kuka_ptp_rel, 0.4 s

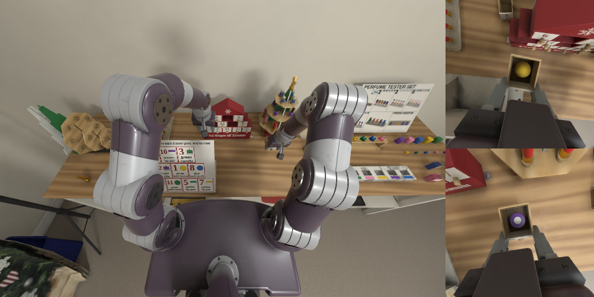R joints 13 22 28 106 23 9 -36, 454 -268 119, 26 0 -97, 0 -100 0, 52. L joints -16 17 18 99 -6 33 17, 485 77 236, 25 -1 -97, -7 -100 -1, 52. Torso joints 726. Base. Head 0 57. Camera 13 -1 788, 54 0 -84, 0 -100 0

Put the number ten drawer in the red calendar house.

R: PTP_REL {A1 0.00, A2 -0.06, A3 0.04, A4 0.02, A5 0.05, A6 -0.01, A7 -0.05}
R: GRIP(41.8)
L: PTP_REL {A1 -7.38, A2 7.25, A3 0.49, A4 -6.27, A5 -2.94, A6 -1.14, A7 8.57}
L: GRIP(41.7)
